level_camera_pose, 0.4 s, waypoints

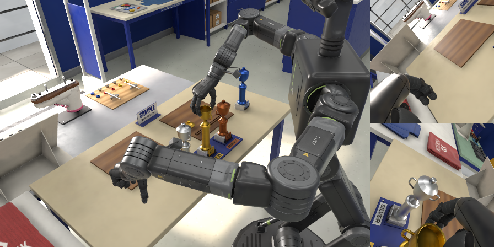R 40 689 1067, -1 100 -1, -86 -1 -51, 49, tips 12 14 124, 26 78 125, 6 78 126, -10 43 56, -22 42 51. L -168 630 593, 0 100 -1, 58 0 -82, 65, tips 15 -7 124, 24 -87 126, 6 -87 125, -10 -40 66, -21 -39 60. Base. Camera 926, -3 58 82, 100 6 0
R510672517499600499414499449049t500500500i500500500m500500500r500500500l500500500 L458658398500600499558500418065t500500500i500500500m500500500r500500500l500500500 B500500500

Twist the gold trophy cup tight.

R510672517499600499413499450062t502491499i499510499m500509499r500499502l501498502 L458658398500600499558499418065i500499500r500500499l501500499
